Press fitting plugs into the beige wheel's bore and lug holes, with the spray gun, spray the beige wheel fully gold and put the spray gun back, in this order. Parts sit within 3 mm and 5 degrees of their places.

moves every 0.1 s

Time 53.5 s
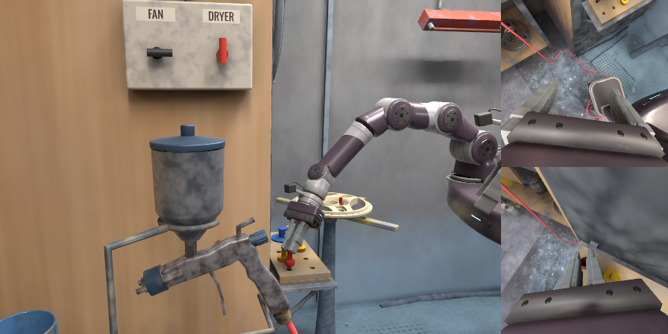C511 R526600490456576453427501569014e604516537 L615552433463590524554500584094e676464471

R504461509500501499500
R510467525500504499500
R516478541500507499500
R520491551500510499500
R521500554500511499500
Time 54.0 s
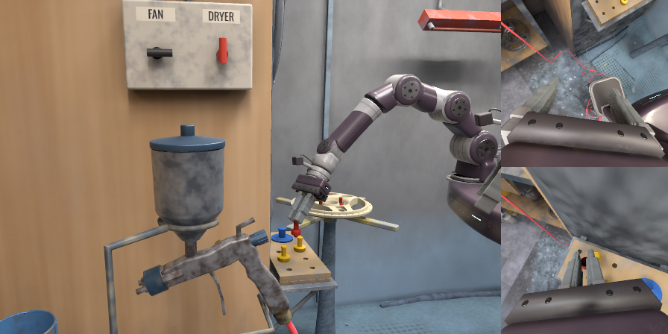C511 R532586506450576458436501577014e612499544 L615552433463590524554500584094e676464471

R521504555500511499500
R521505556500511499500
R522505557500512499500
R521505557501512499500
R521505556501512498500
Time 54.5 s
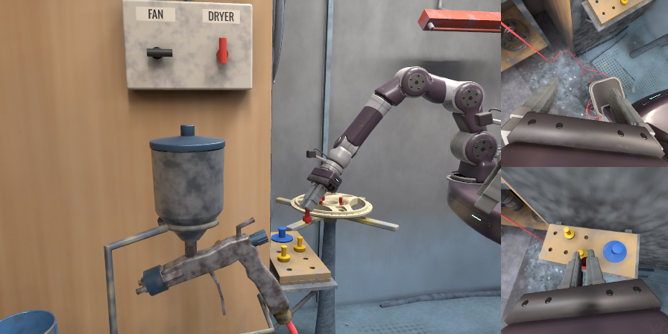C511 R544585535442576469454501589014e623493556 L615552433463590524554500584094e675464471

R521505556501511498500
R520505556500511499500
R519506556500512499500
R519506557501512499500
R519506557501512499500
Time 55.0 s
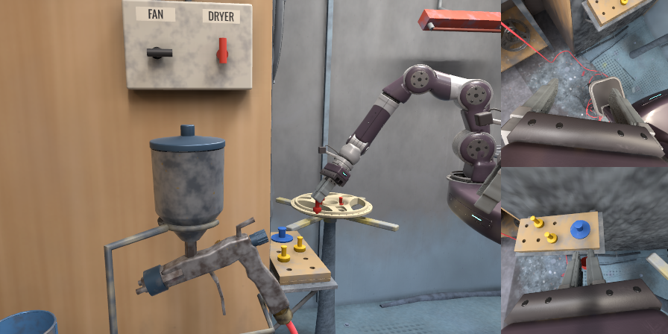C511 R556587563438576482473501596014e632491566 L615552433463590524554500584094e675464471

R518506557500512499500
R518506557500512499500
R518506557501512499500
R518506557501512499500
R518506557501512500500
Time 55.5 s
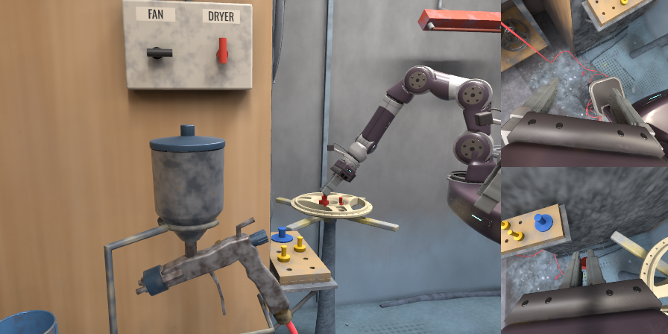C511 R568588591436576495494501600014e639491577 L615552433463590524554500584094e675464471

R518506558501512500500
R519507558501512499500
R518507558501512499500
R518506558501512499500
R518506558500513500500
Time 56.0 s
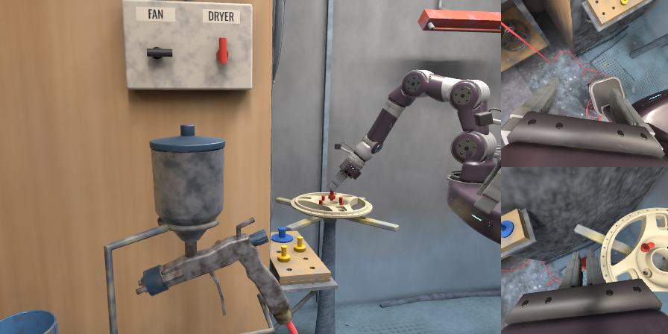C511 R580591619436577509515501599014e643494589 L615552433463590524554500584094e675464471

R518506558500512500500
R519506558501512500500
R519506559501512499500
R518507558501512499500
R517510555501512500500
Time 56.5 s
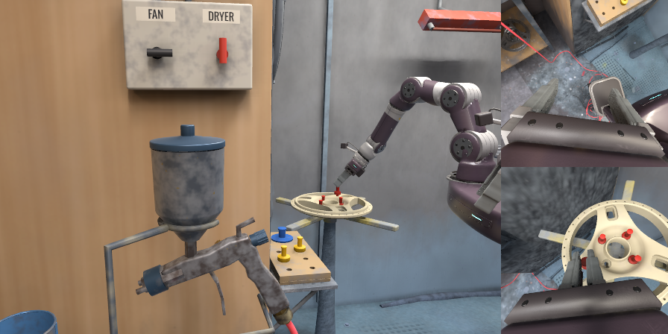C511 R592594647440577521535501594014e648499602 L615552433463590524554500584094e675463471

R515513549501510500500
R509516533501506500500
R501516516501503500500
R498512506
R497506504
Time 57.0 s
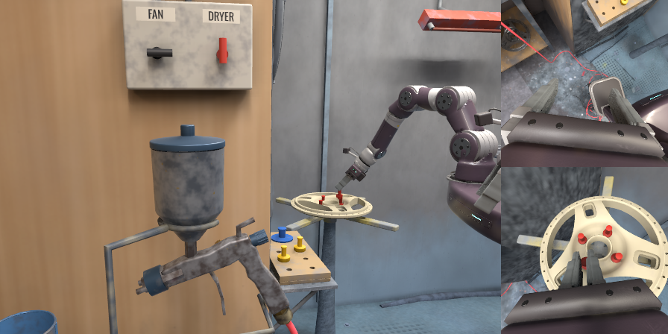C511 R596601657441576527542500591014e649507608 L615552433463590524554500584094e675463471

hold
hold
hold
hold
hold
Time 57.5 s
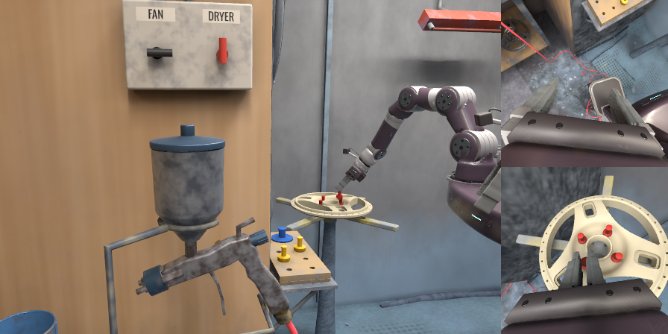C511 R596601657441576527542500591014e649507609 L615552433463590524554500584094e675463471

R497501504
hold
R497501505
hold
hold
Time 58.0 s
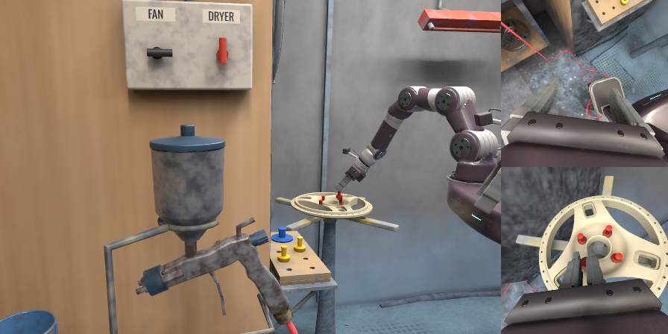C511 R596601657441576527542500591014e649508609 L615552433463590524554500584094e675463471

R497508503
R497516504
R497521504
R498521505
R498520504
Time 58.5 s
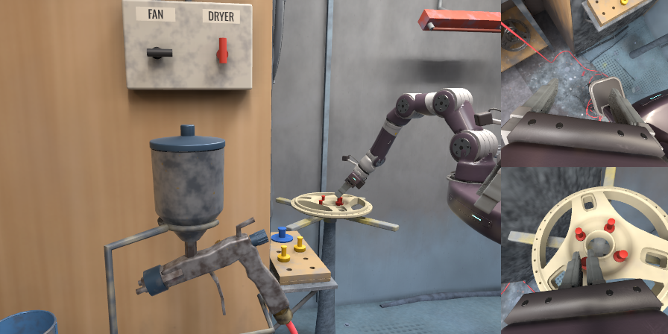C511 R596609657441577527542500591013e648514610 L615552433463590524554500584094e675463471

R498517504
R497514504
R497512504
R498510504
R498508504
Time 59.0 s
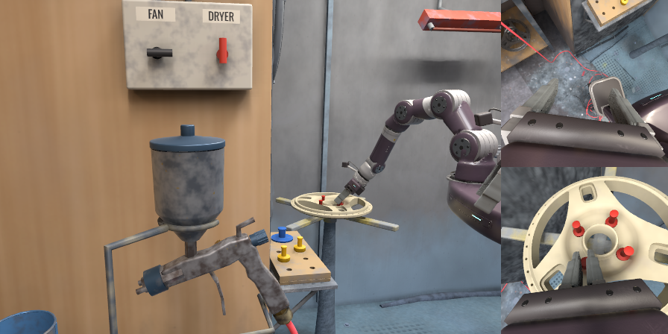C511 R596616657441576527542500591014e648520611 L615552433463590524554500584094e675463471

hold
R498504504
hold
hold
R498505504
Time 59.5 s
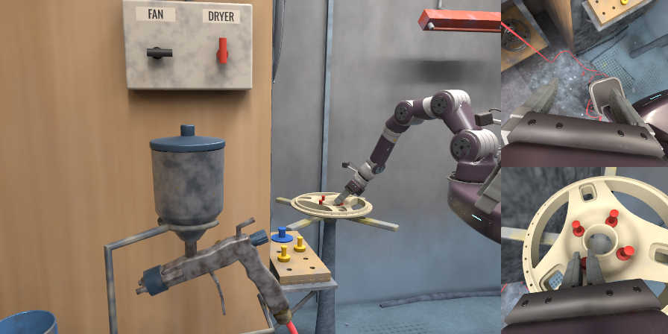C511 R596616657441576527542500591013e648520611 L615552433463590524554500584094e675463471

R498506504
hold
hold
R498503504
R498500504
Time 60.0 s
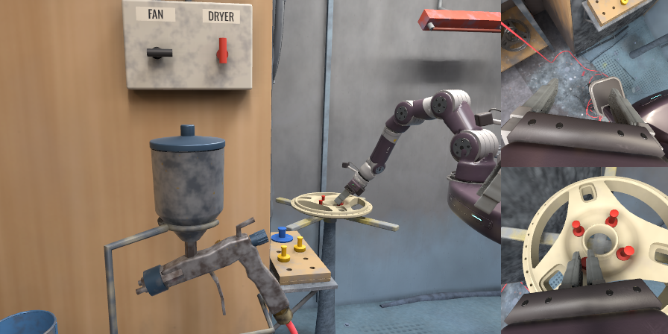C511 R596616657441576527542500591013e648520611 L615552433463590524554500584094e675464471

hold
R498499504
hold
hold
R498500504500501500514
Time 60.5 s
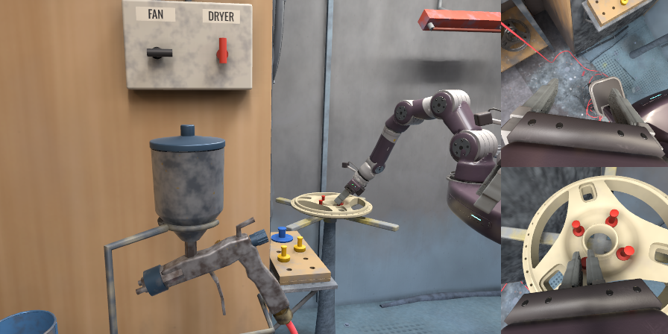C511 R596616657441576527542500591018e648520611 L615552433463590524554500584094e675464471

R498501504500500500509
hold
R497503505499500500500
R497502505
hold
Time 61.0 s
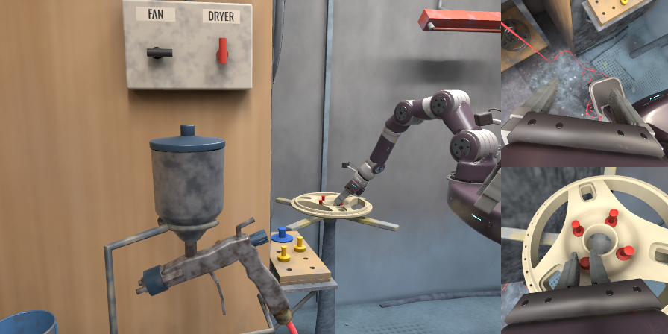C511 R596616657442577527542500591022e648520611 L615552433463590524554500584094e675463471

hold
hold
R497493504
R497482504
R496469501500499500500
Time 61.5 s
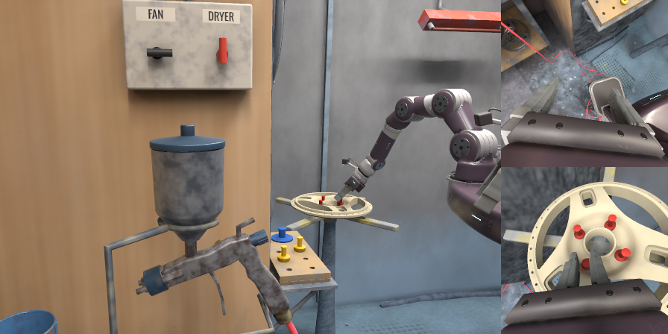C511 R596612657441576527542500591022e648517611 L615552433463590524554500584094e675463471

R493462495500498500528
R483466481500494500500
R474476467499491499500
R469487458499489499500
R468493455499488500500
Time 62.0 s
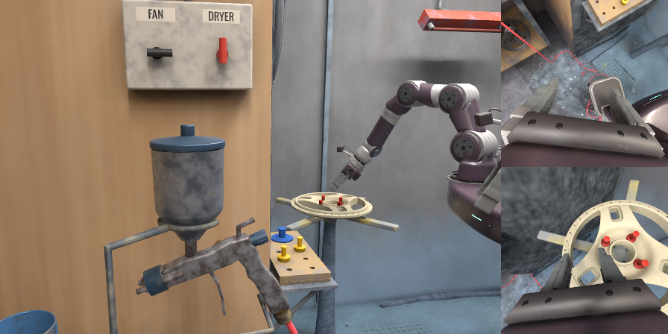C511 R585597641439577520530500595050e645503602 L615552433463590524554500584094e675463471

R468496454499488500500
R468496454499488500500
R468497453499488500500
R468497453499487500500
R468497453499487500500
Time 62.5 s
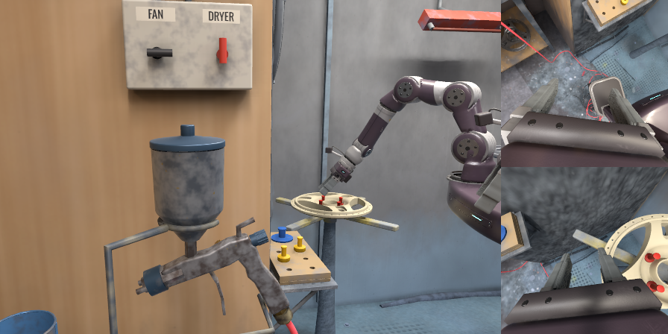C511 R569595616436577506509500600050e638499591 L615552433463590524554500584094e675464471

R468498453499488500500
R468498452499488500500
R469498452500488500500
R469499453500488500500
R468499453499488500500
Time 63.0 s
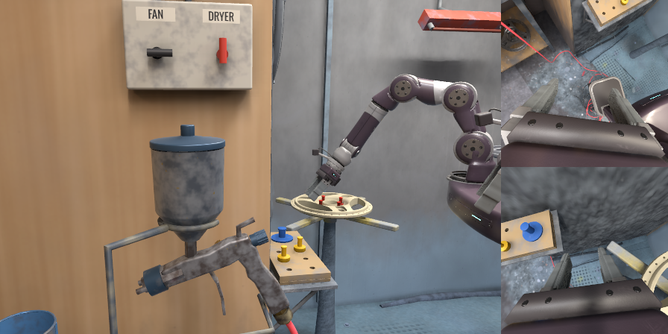C511 R553593591437577493489500599050e629498581 L615552433463590524554500584094e675464471

R468500452499487500500
R469500452499487500500
R469500452499488500500
R469500452500488500500
R469501452500488500500
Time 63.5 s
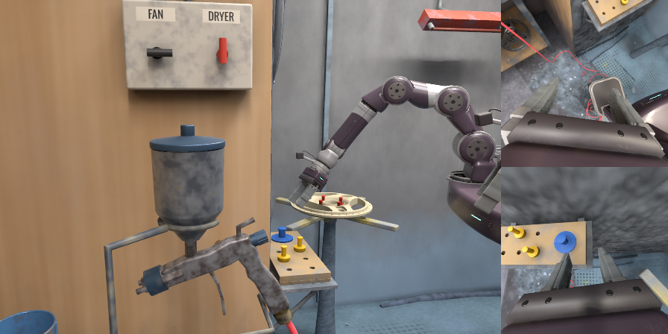C511 R537592565441578479467500595050e618499572 L615552433463590524554500584094e675464471

R469502452499488500500
R470504454499489500500
R474507460499490500500
R484512475500494501500
R493516490500497501500
